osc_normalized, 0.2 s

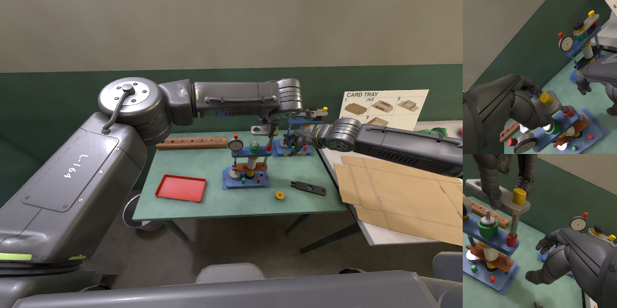R 511 -246 249, 2 33 -94, 100 -1 2, 44, tips 13 11 105, 20 67 105, 5 67 106, -8 34 56, -18 33 50. L 535 -160 326, 1 0 -100, -100 6 -1, 35, tips 13 -15 105, 20 -62 105, 7 -62 105, -8 -35 47, -18 -35 43. Base. Head -3 50. Camera 132 -7 687, 64 -3 -77, -5 -100 0

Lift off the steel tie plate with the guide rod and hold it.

[0.070, 0.144, 0.057, 0.070, 0.002, 0.004, -0.09, 0.000, 0.000, 0.000, 0.000, 0.000, 0.000, 0.000, 0.000, 0.000, 0.000, 0.000, 0.000, 0.000, 0.000, 0.000, 0.008, -0.005, 0.196, -0.012, 0.003, -0.121, 0.51, 0.000, 0.000, 0.000, 0.000, 0.000, 0.000, 0.000, 0.000, 0.000, 0.000, 0.000, 0.000, 0.000, 0.000, 0.000, 0.000, 0.000, 0.000, 0.000, 0.000]
